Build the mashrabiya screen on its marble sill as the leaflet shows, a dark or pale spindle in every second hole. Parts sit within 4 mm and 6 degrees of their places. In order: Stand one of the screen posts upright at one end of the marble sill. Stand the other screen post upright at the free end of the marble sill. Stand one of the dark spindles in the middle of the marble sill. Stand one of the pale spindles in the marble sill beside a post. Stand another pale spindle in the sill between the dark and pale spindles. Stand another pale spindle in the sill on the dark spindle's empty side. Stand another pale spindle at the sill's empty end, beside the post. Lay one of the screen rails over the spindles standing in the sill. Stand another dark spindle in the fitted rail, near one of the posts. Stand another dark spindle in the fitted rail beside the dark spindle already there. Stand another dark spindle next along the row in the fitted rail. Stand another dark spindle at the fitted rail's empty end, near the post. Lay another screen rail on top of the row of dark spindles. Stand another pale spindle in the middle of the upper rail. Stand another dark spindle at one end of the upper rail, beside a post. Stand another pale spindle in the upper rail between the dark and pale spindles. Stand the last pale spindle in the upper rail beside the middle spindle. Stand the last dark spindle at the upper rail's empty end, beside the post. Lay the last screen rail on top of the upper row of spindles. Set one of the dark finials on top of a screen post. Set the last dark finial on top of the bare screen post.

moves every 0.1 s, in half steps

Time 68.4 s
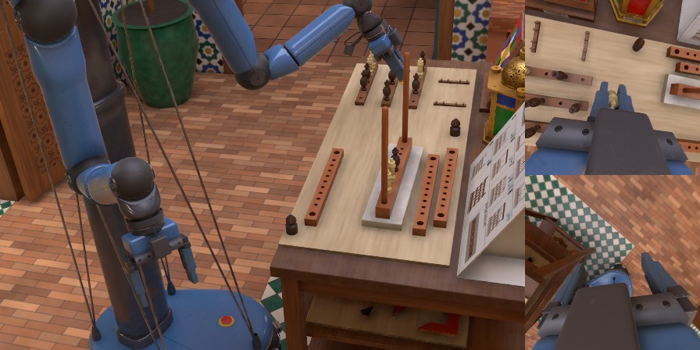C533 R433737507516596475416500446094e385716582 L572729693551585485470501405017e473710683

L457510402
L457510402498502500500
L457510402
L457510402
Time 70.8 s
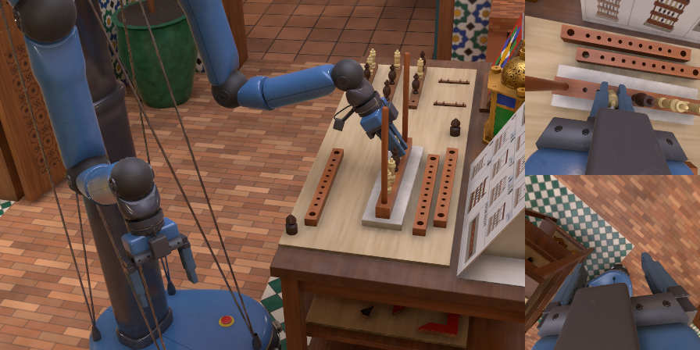C533 R433737507516596475416500446094e385716582 L560744625552583482468499405017e459714667

hold
hold
L493498503
L487490506
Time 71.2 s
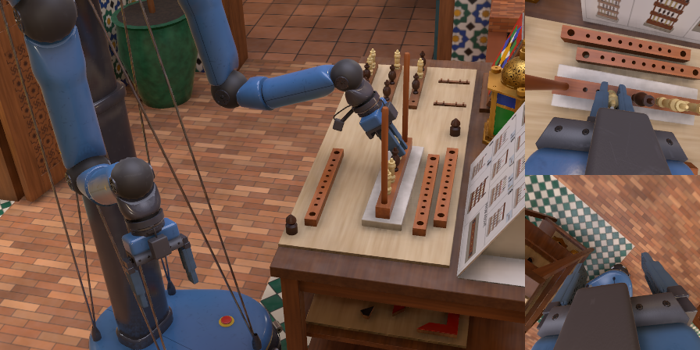C533 R434737507516596475416500446094e385716582 L560744625553583482468499405017e459714668

L481482507
L478480509
L483486505
hold
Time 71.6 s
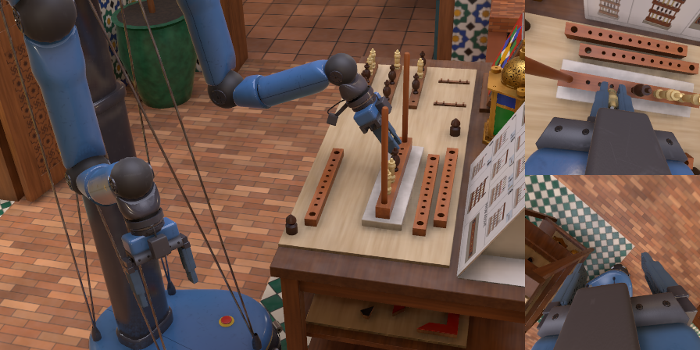C533 R433737508516596475416500446094e385716582 L557741627552583482468499405017e457715669

L500498500
hold
L502500500
L504500499503500507500
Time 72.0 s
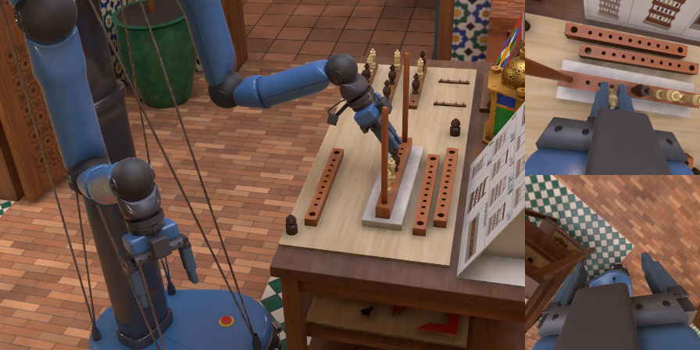C533 R434737507516596475416500446094e385716582 L557741627551584482468499405017e457715669

L507502497504500513500
L511502496507500519500
L515504496508500526500
L515504496509500530500
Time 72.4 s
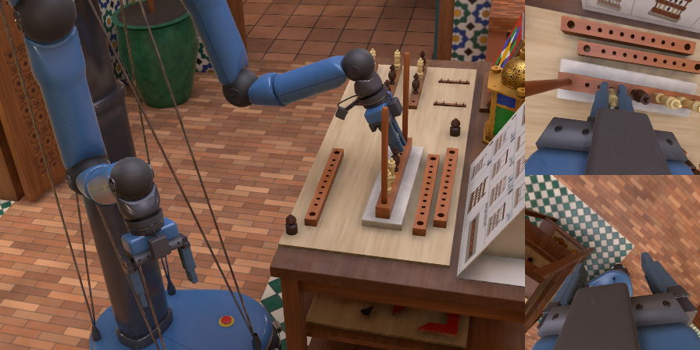C533 R433737507516596475416500446094e385716582 L560742626537592487468499405017e466712664

L515504496510500528500
L511502496509500522500
L507500497506500515500
L502498498503500509500
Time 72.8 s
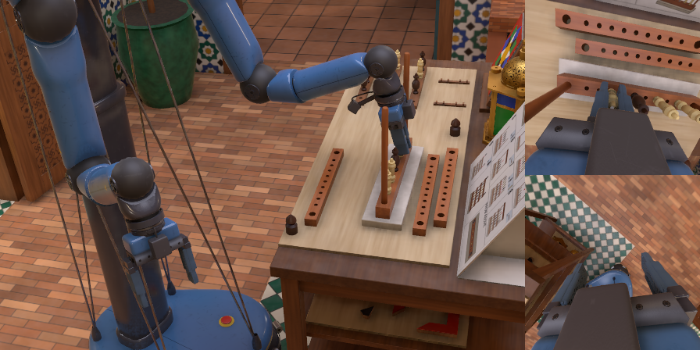C533 R434737507516596475416500446094e385716582 L562742625523597492469500405017e478708660

hold
hold
L498508500
L498514500500500502500
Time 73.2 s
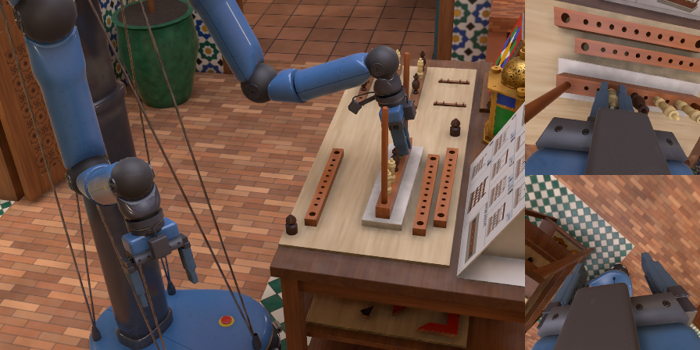C533 R433737507516596475416500446094e385716582 L562743625522597492469500405017e478708660

L498518500
L500518500
L502516500
hold
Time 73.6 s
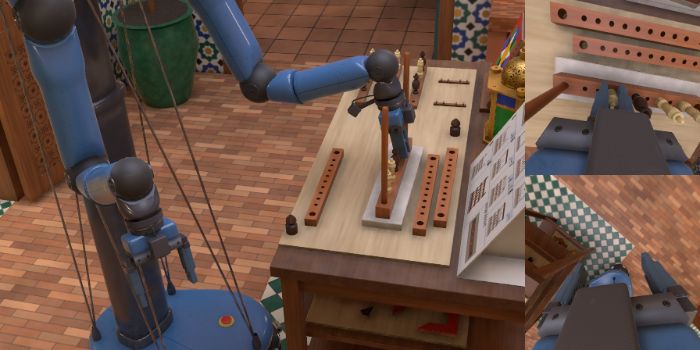C533 R433737507516596475416500446094e385716582 L561745625521597492469499405017e478708660

hold
hold
L502500500
L500492500
L500484500
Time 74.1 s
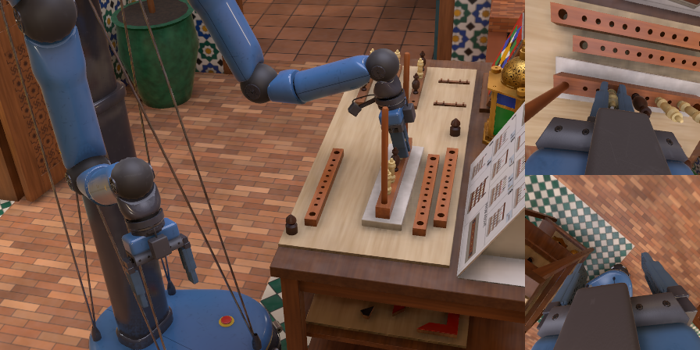C533 R434737507516596475416500446094e385716582 L561744625521597492469499405017e478708660

L500482500
L498486500
hold
hold
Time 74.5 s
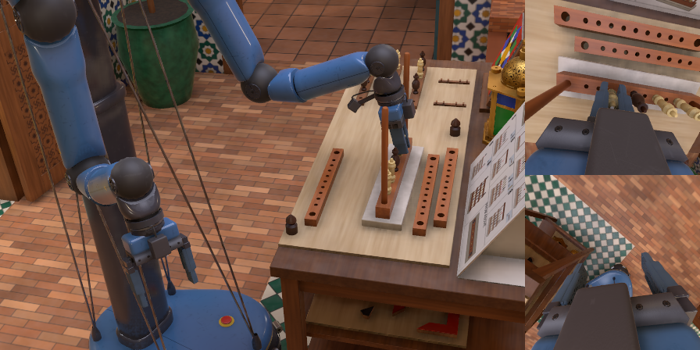C533 R433737507516596475416500446094e385716582 L561742625521597492469499405017e478708659

hold
L504508501501500496500
L504514501499500494500
L502518500499500494500
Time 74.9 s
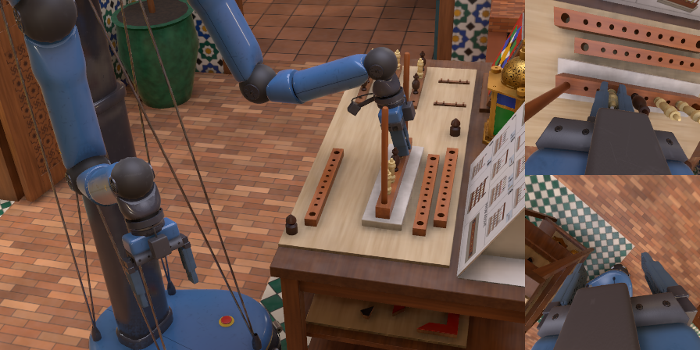C533 R433737507516596475416500446094e385716582 L562744625524597492469500405017e477708660

L502520500
L502518500
hold
hold
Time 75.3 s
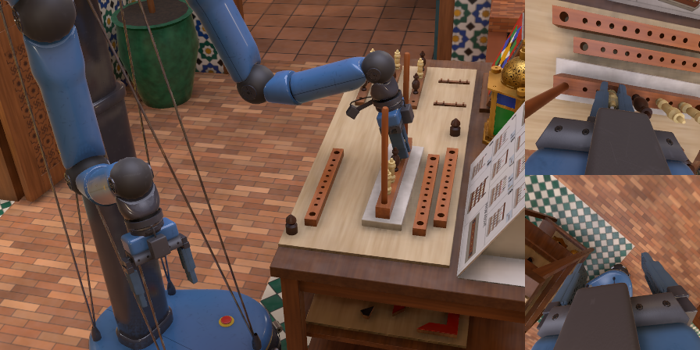C533 R433737507516596475416500446094e385716582 L561745625525596492469500405017e476709660

hold
L502500500
L502492500
L500484500
L500480500
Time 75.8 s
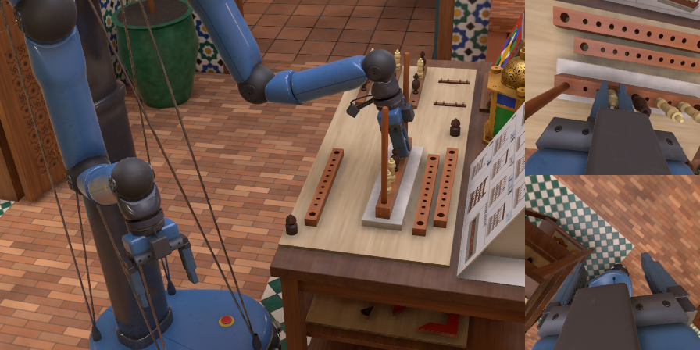C533 R434737507516596475416500446094e385716582 L562744625525597492469500405017e476709660

L498486502
hold
hold
hold
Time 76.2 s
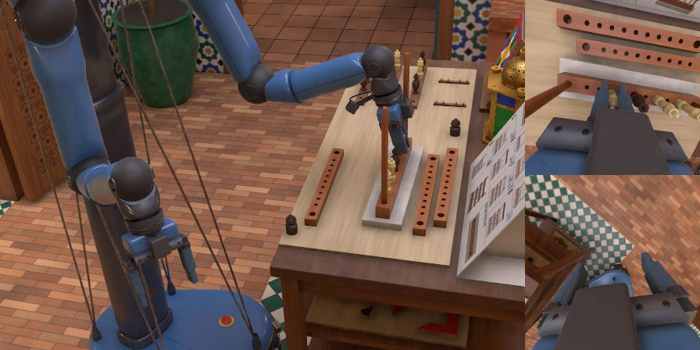C533 R433737507516596475416500446094e385716582 L561742625525596492469500405017e476709660

L504508499
L507514497498500498500
L504516499
L502520500
